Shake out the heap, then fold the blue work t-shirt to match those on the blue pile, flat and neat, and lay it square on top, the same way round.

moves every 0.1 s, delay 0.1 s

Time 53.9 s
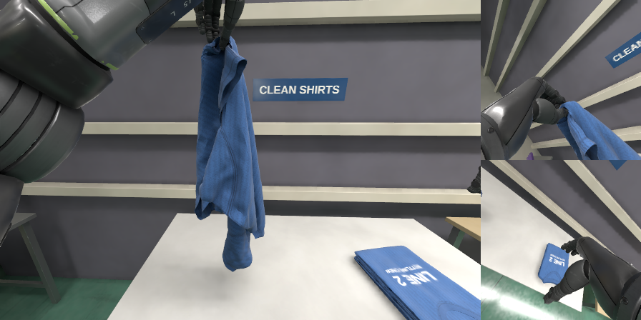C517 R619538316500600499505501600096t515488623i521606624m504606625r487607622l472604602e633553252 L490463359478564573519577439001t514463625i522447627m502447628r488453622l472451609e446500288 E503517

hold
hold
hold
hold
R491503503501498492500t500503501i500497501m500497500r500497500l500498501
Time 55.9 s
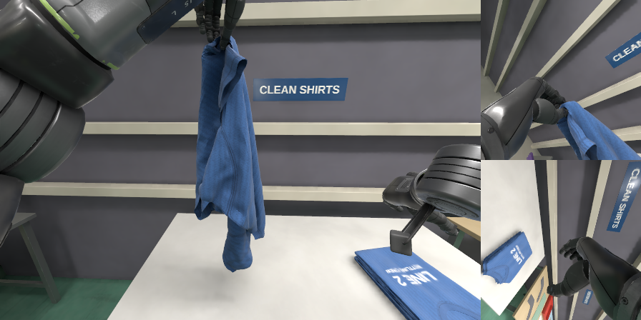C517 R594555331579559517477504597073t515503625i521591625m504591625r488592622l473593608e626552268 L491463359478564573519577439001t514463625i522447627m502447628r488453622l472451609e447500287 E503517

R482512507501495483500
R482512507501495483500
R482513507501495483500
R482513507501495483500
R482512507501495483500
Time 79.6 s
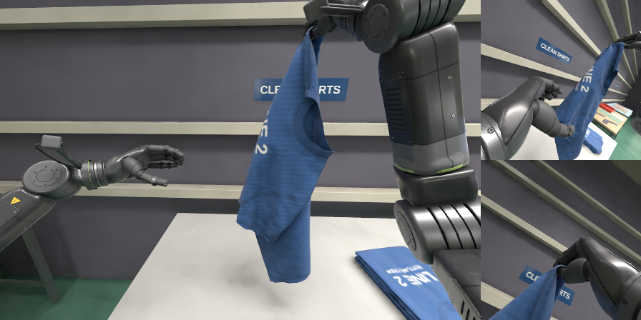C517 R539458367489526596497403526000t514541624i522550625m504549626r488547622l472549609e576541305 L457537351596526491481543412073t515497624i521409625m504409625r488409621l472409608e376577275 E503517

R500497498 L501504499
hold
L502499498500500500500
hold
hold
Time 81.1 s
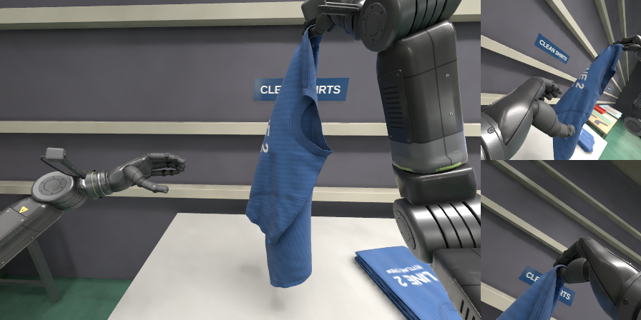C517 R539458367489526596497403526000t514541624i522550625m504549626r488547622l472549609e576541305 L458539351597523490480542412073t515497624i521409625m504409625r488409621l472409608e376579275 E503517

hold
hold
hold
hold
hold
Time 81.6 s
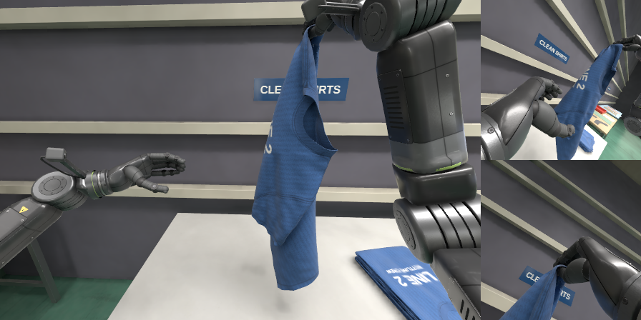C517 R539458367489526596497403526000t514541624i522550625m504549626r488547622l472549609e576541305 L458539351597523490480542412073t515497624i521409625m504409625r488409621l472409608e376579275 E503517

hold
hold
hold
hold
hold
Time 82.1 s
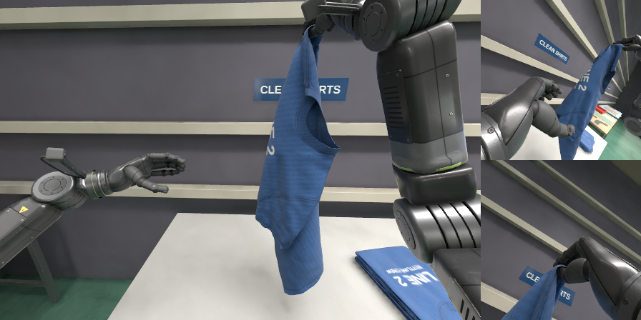C517 R539458367489526596497403526000t514541624i522550625m504549626r488547622l472549609e576541305 L458539351597523490480542412073t515497624i521409625m504409625r488409621l472409608e376579275 E503517

hold
hold
hold
hold
hold
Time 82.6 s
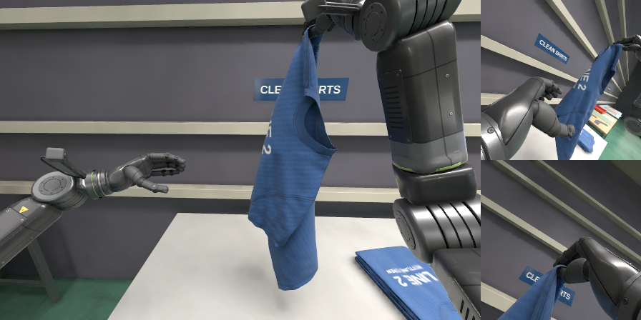C517 R539458367489526596497403526000t514541624i522550625m504549626r488547622l472549609e576541305 L458539351597523490480542412073t515497624i521409625m504409625r488409621l472409608e376579275 E503517

hold
hold
hold
hold
hold
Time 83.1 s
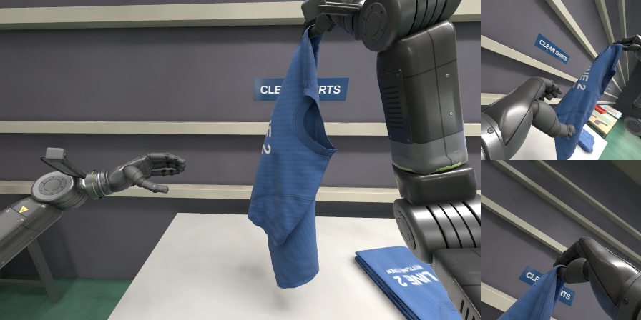C517 R539458367489526596497403526000t514541624i522550625m504549626r488547622l472549609e576541305 L458539351597523490480542412073t515497624i521409625m504409625r488409621l472409608e376579275 E503517

hold
hold
hold
hold
hold
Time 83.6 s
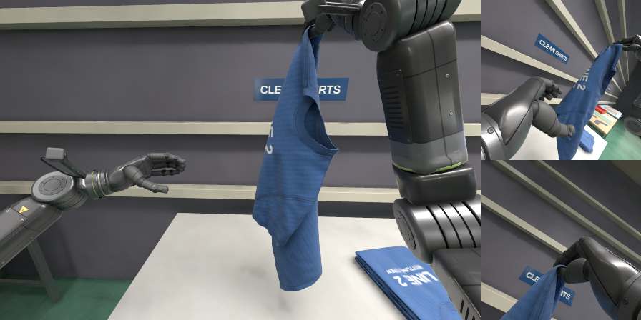C517 R539458367489526596497403526000t514541624i522550625m504549626r488547622l472549609e576541305 L458539351597523490480542412073t515497624i521409625m504409625r488409621l472409608e376579275 E503517

hold
hold
hold
hold
hold
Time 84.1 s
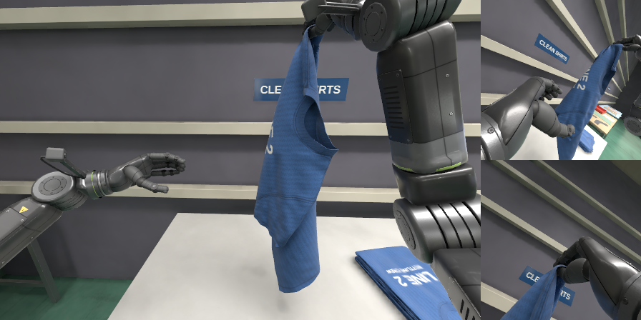C517 R539458367489526596497403526000t514541624i522550625m504549626r488547622l472549609e576541305 L458539351597523490480542412073t515497624i521409625m504409625r488409621l472409608e376579275 E503517

hold
hold
hold
hold
hold
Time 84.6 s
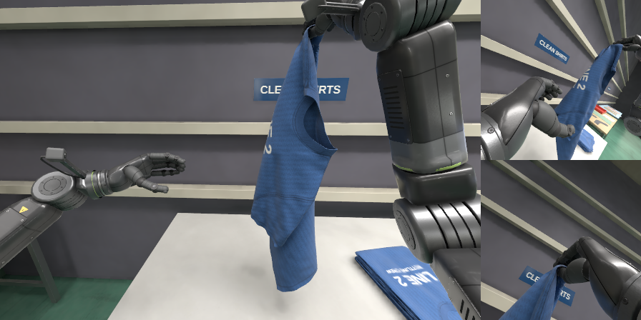C517 R539458367489526596497403526000t514541624i522550625m504549626r488547622l472549609e576541305 L458539351597523490480542412073t515497624i521409625m504409625r488409621l472409608e376579275 E503517

hold
hold
hold
hold
hold
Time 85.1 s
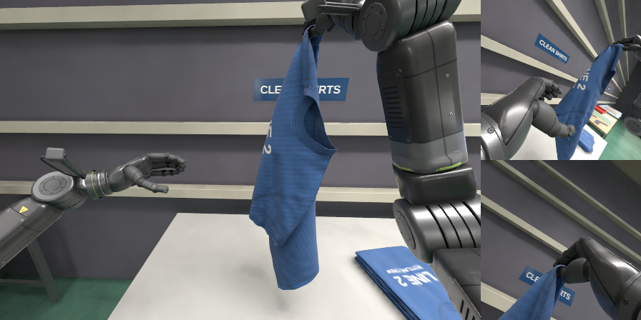C517 R539458367489526596497403526000t514541624i522550625m504549626r488547622l472549609e576541305 L458539351597523490480542412073t515497624i521409625m504409625r488409621l472409608e376579275 E503517

hold
hold
hold
hold
hold
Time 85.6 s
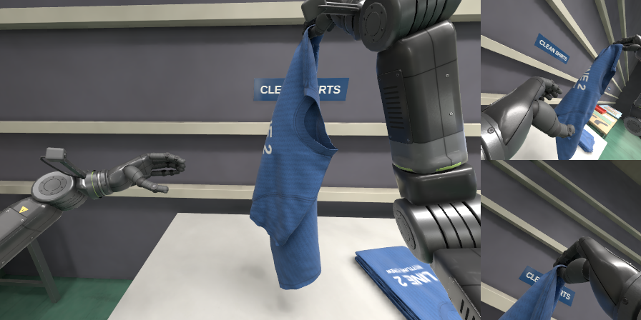C517 R539458367489526596497403526000t514541624i522550625m504549626r488547622l472549609e576541305 L458539351597523490480542412073t515497624i521409625m504409625r488409621l472409608e376579275 E503517

hold
hold
hold
hold
hold
hold
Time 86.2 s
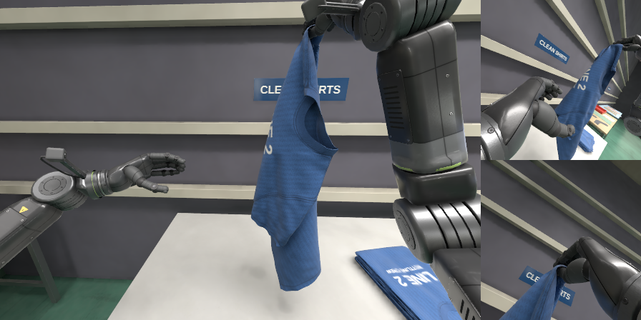C517 R539458367489526596497403526000t514541624i522550625m504549626r488547622l472549609e576541305 L458539351597523490480542412073t515497624i521409625m504409625r488409621l472409608e376579275 E503517

hold
hold
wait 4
R498499499500501495500
R495500501499503489500
R493500502499504487500
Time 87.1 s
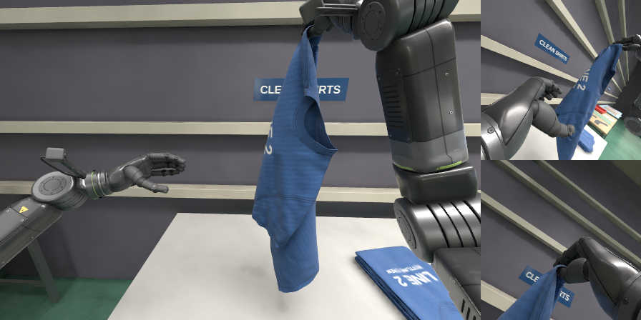C517 R538458367493527596489404526000t514541624i522550625m504549626r488547622l472549609e576539304 L458539351597523490480542412073t515497624i521409625m504409625r488409621l472409608e376579275 E503517

R493501502500503488500
R493501502500503488500
R493501503499503487500
R493500503499503487500
R493500502499504487500
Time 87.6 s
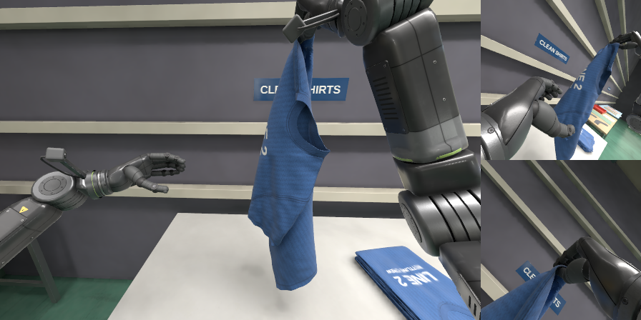C517 R534459370506529596468410529000t514541624i522550625m504549626r488547622l472549609e575535303 L458539351597523490480542412073t515497624i521409625m504409625r488409621l472409608e376579275 E503517

R493501502500504487500
R493501502500503487500
R493501502499503487500
R493501502499504487500
R493501502500504487500
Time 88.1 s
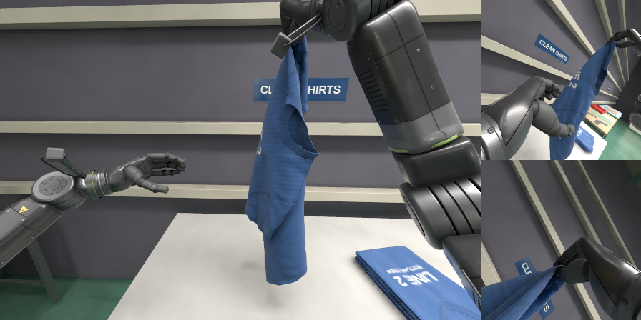C517 R529460372520527594449421533000t514541624i522550626m504549626r488547622l472549609e573530302 L458539351597523490480542412073t515497624i521409625m504409625r488409621l472409608e376579275 E503517

R493501503500503487500
R493501502499503487500
R493501502499503488500
R493501502499503488500
R493501502500504487500
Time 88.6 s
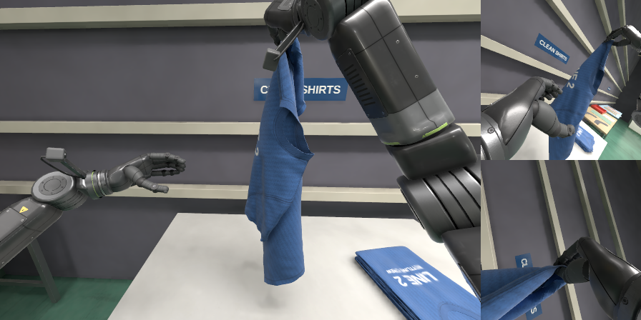C517 R525461374531522592434435538000t514541624i522550626m504549626r488547622l472549609e570526300 L458539351597523490480542412073t515497624i521409625m504409625r488409621l472409608e376579275 E503517

R494501502500504487500
R493501503499503487500
R493501503499503487500
R493501502500504487500
R493501502500504487500
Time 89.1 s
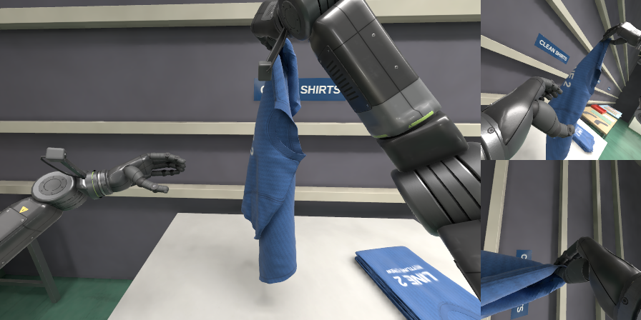C517 R521463377543514589423454544000t514542624i522550626m504549626r488547622l472549609e566522299 L458539351597523490480542412073t515497624i521409625m504409625r488409621l472409608e376579275 E503517

R494501502499503488500
hold
R500499499500500498500
hold
hold
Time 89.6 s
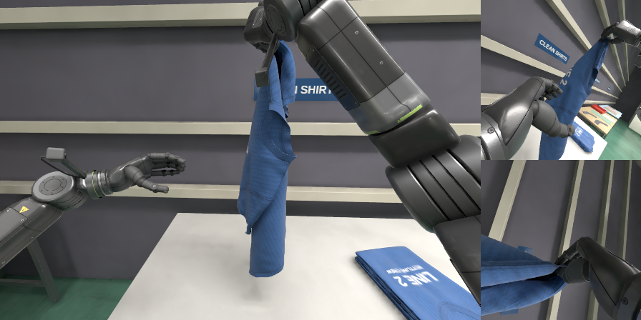C517 R519463378546510588420463546000t514542624i522550626m504549626r488547622l472549609e564521298 L458539351597523490480542412073t515497624i521409625m504409625r488409621l472409608e376579275 E503517

hold
hold
hold
hold
R502499498
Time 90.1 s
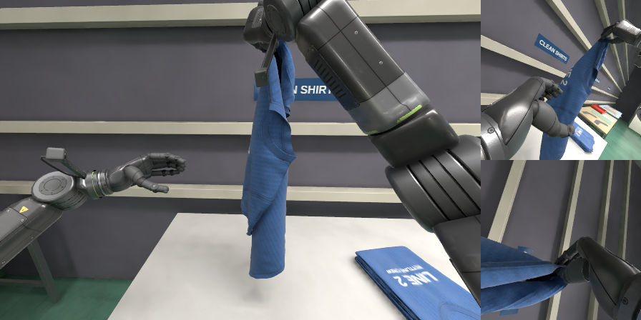C517 R519463378546510588419463546000t514542624i522550626m504549626r488547622l472549609e564521298 L458539351597523490480542412073t515497624i521409625m504409625r488409621l472409608e376579275 E503517

hold
hold
hold
hold
hold
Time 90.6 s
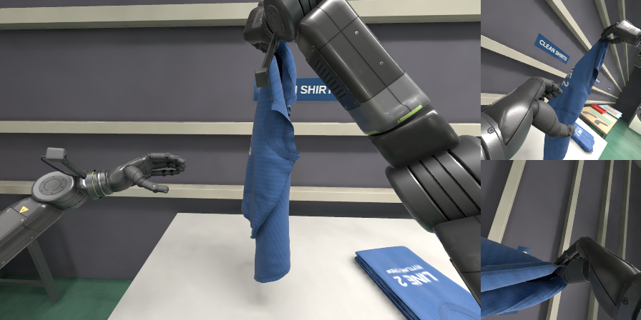C517 R519463378546510588420463546000t514542624i522550626m504549626r488547622l472549609e564521299 L458539351597523490480542412073t515497624i521409625m504409625r488409621l472409608e376579275 E503517

hold
hold
hold
hold
hold
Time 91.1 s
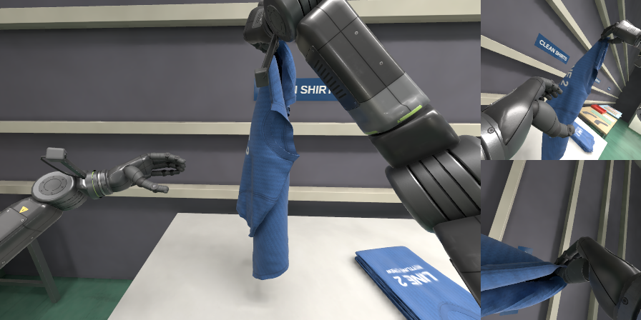C517 R519463378546510588420463546000t514542624i522550626m504549626r488547622l472549609e564521299 L458539351597523490480542412073t515497624i521409625m504409625r488409621l472409608e376579275 E503517

hold
hold
hold
hold
hold
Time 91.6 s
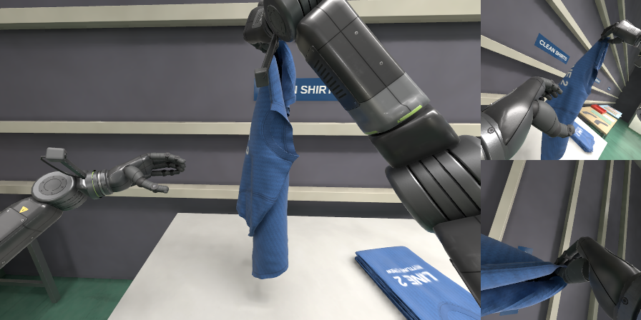C517 R519463378546510588420463546000t514542624i522550626m504549626r488547622l472549609e564521299 L458539351597523490480542412073t515497624i521409625m504409625r488409621l472409608e376579275 E503517

hold
hold
hold
hold
hold
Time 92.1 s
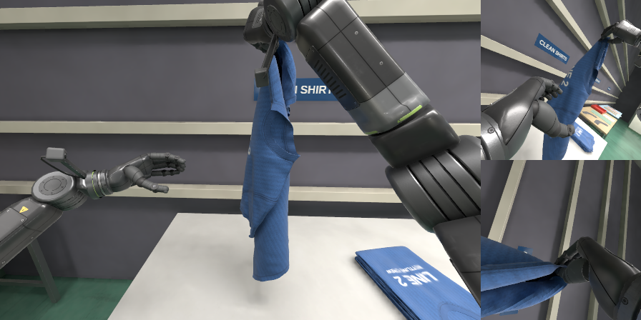C517 R519463378546510588420463546000t514542624i522550626m504549626r488547622l472549609e564521299 L458539351597523490480542412073t515497624i521409625m504409625r488409621l472409608e376579275 E503517

hold
hold
hold
hold
hold
hold
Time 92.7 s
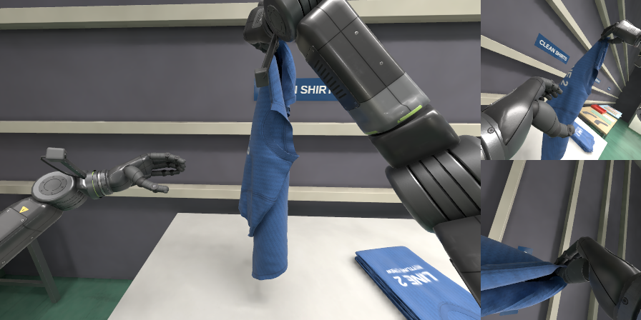C517 R519463378546510588420463546000t514542624i522550626m504549626r488547622l472549609e564521299 L458539351597523490480542412073t515497624i521409625m504409625r488409621l472409608e376579275 E503517

hold
hold
hold
hold
hold
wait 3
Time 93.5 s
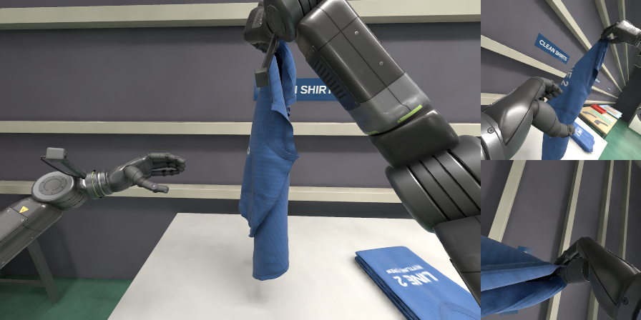C517 R519463378546510588420463546000t514542624i522550626m504549626r488547622l472549609e564521299 L458539351597523490480542412073t515497624i521409625m504409625r488409621l472409608e376579275 E503517

hold
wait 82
L502498499
L502498500498500499500
L503498500496500497500
L505497500495500496500
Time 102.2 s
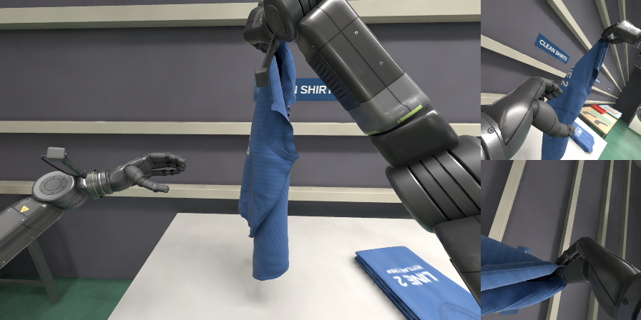C517 R519463378546510588420463546000t514542624i522550626m504549626r488547622l472549609e564521299 L458538351597522489481541411073t515497624i521409625m504409625r488409621l472409608e376579275 E503517

L506497501494500495500e504505504
L506496502493500494500
L507496503491500492500
L508496504489499491500
L509496504488500489500
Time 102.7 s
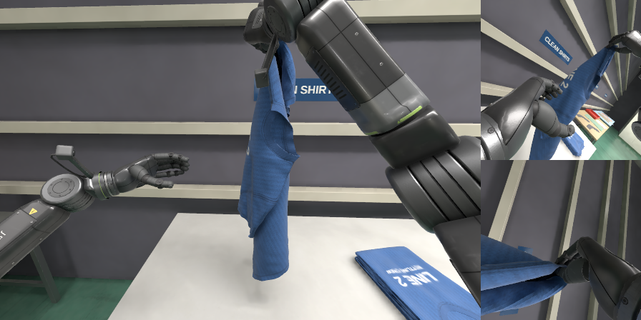C517 R519463378546510588420463546000t514542624i522550626m504549626r488547622l472549609e564521299 L461537353599508487485530406073t515497624i521409625m504409625r488409621l472409608e378580277 E503517

L509495504487500488500e505507505
L509495506485500487500e506508506
L509495506484501486500
L510495507483501484500
L510495507482502482500e506507505
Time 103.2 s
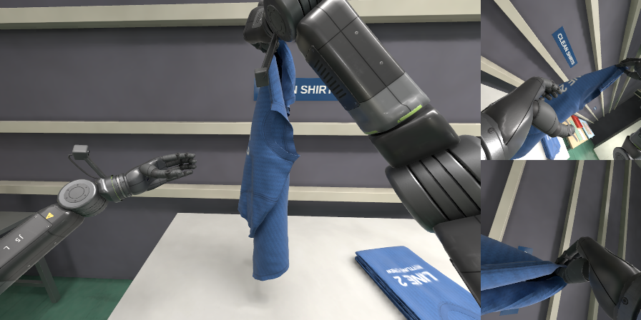C517 R519463378546510588420463546000t514542624i522550626m504549626r488547622l472549609e564521298 L465534357597480488489506401073t515497624i521409625m504409625r488409621l472409608e380582280 E503517

L509495507481502481500e507508506
L509496508480503480500e507507506
L509497508479504479500e507506506
L508498508478504478500e508508506
L508499508478505476500e509509506
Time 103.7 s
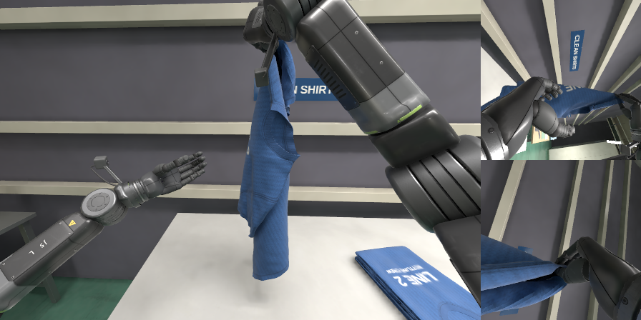C517 R519463378546510588419463546000t514542624i522550626m504549626r488547622l472549609e564521298 L469531363582443498479474406073t515497624i521409625m504409625r488409621l472409608e384587283 E503517

L508500509477506474500e509508507
L507501509477507474500e509508507
L507503508476508473500
L506505507476508471500e510508506
L506507506477509470500e511509506
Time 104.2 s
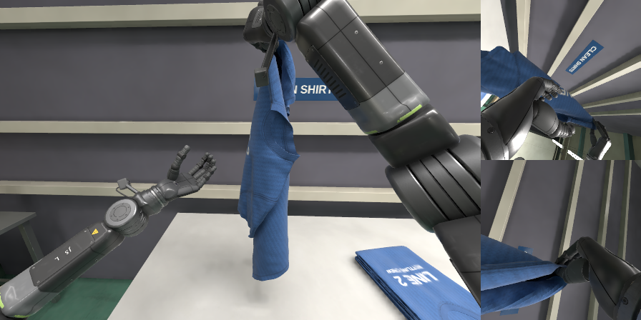C517 R519463378546510588420463546000t514542624i522550626m504549626r488547622l472549609e564521298 L470531369546414522449454427073t515497624i521409625m504409625r488409621l472409608e389590287 E503517

L507508505477510469500e512510506
L508511504477511467500e512510506
L508513504478512467500e512509506
L509514502478513466500e512509506
L509514500479513465500e513509506
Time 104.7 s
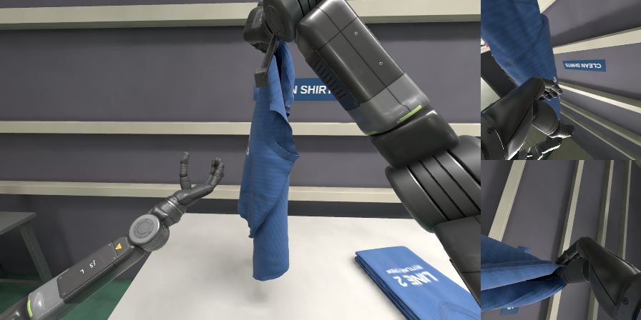C517 R519463378546510588420463546000t514542624i522550626m504549626r488547622l472549609e564521298 L472537374501417555413472459073t515497624i521409625m504409625r488409621l472409608e395596290 E503517

L510516499480513464500e513509505
L511517497481513463500e514509505
L512518496481514462500e514510505
L512517494483514462500e514509505
L513516492484513462500e514509504
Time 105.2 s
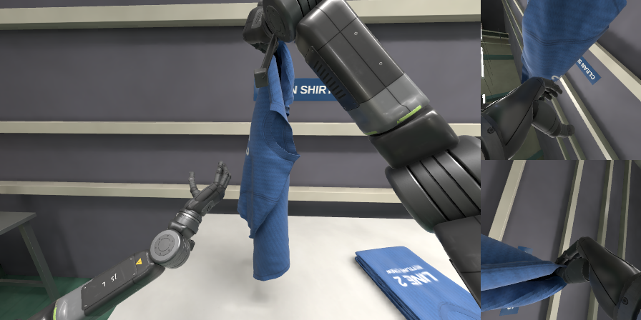C517 R519463378546510588420463546000t514542624i522550626m504549626r488547622l472549609e564521298 L476548374472454585405527484073t515497624i521409625m504409625r488409621l472409608e402600292 E503517

L514516491485513462500e514508504
L515516490487513462500e514508504
L514514489488513461500e514508503
L513513488489512461500e514508503
L513512486490511462500e514508503
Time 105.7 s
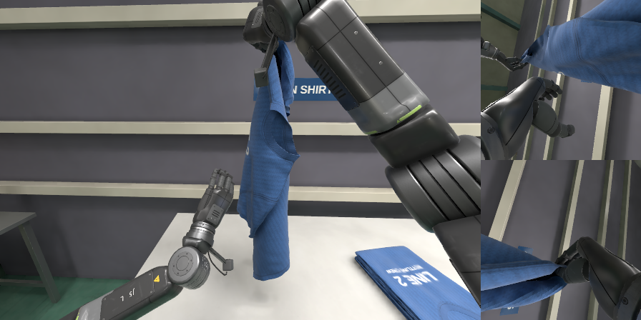C517 R519463378546510588420463546000t514542624i522550626m504549626r488547622l472549609e564521298 L483559370478498598444582489073t515497624i521409625m504409625r488409621l472409608e410605294 E503517

L513511486491511463500e514508502
L512509486492510463500e513507502
L511508485493509464500e513506502
L509508485494508464500e513506501
L508507485495507465500e512506501
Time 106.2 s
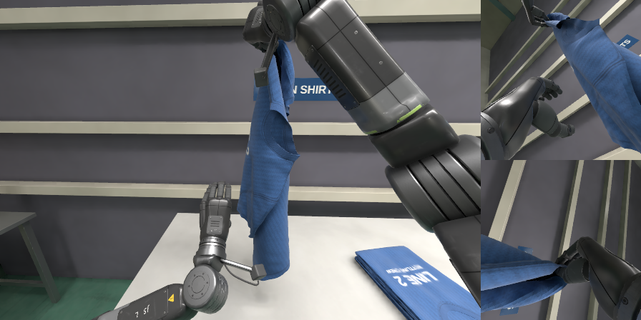C517 R519463378546510588420463546000t514542624i522550626m504549626r488547622l472549609e564521298 L490566363505520598507598480073t515497624i521409625m504409625r488409621l472409608e417609295 E503517

L507506484496507466500e512506501
L506505485497506467500e512506501
L504504485497505469500e512505501
L503504485497504470500e511504500
L502504486498503472500e511504500
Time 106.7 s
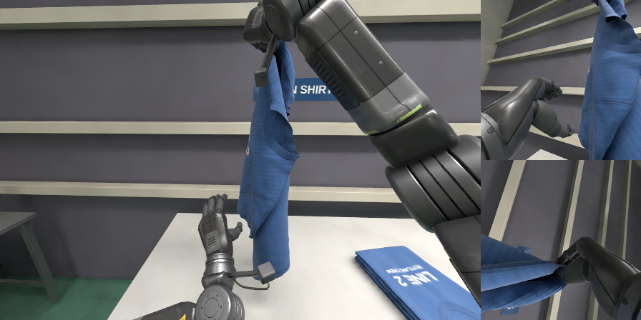C517 R519463378546510588420463546000t514542624i522550626m504549626r488547622l472549609e563521298 L494570355529516594559575470073t515497624i521409625m504409625r488409621l472409608e423612295 E503517

L501503487499503474500e510504500
L500504487499502475500e509504500
L500503488500501477500e509503500
L499502488500501478500e508503500
L499503489500501480500e507503500
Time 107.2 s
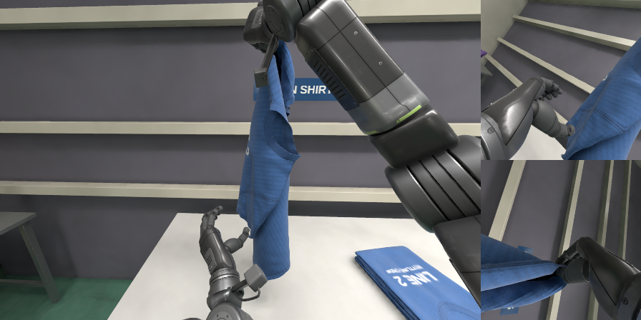C517 R519463378546510588420463546000t514542624i522550626m504549626r488547622l472549609e564521299 L494572349537501593586538466073t515497624i521409625m504409625r488409621l472409608e428614295 E503517

L499503490500500483500e506502500
L498502491500500484500e506502500
L498502492500500486500e505502500
L499502493500500489500e504502500
L499501493500500491500e504501499
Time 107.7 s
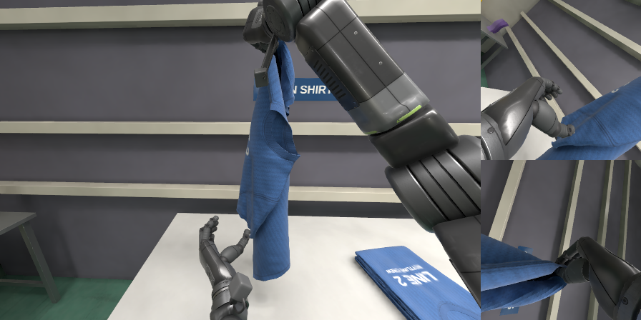C517 R519463378546510588420463546000t514542624i522550626m504549626r488547622l472549609e563521298 L493573344536490593593511465073t515497624i521409625m504409625r488409621l472409608e431615295 E503517

L499501494500500492500e503501499
L499500496501500494500e502501500
L500500497500500496500e502500500
hold
hold
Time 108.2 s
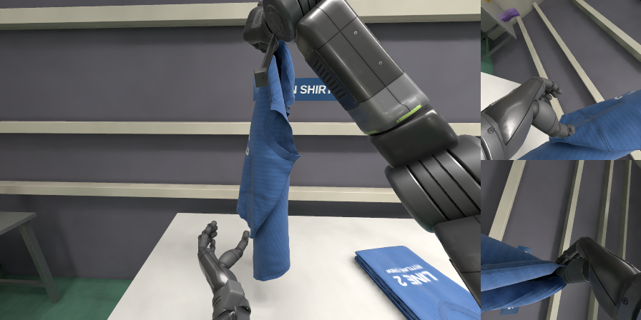C517 R519463378546510588420463546000t514542624i522550626m504549626r488547622l472549609e564521299 L493574342535485593594500465073t515497624i521409625m504409625r488409621l472409608e432615295 E503517

hold
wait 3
L499499499
L498498499
hold
hold
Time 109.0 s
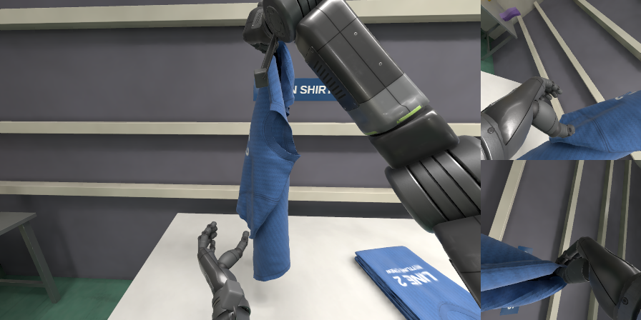C517 R519463378546510588420463546000t514542624i522550626m504549626r488547622l472549609e564521299 L492574342535486593594500465073t515497624i521409625m504409625r488409621l472409608e431615294 E503517

hold
hold
R497500497500503499500
R493502496500507499500
R490503496500508500500
R491503496501507500500
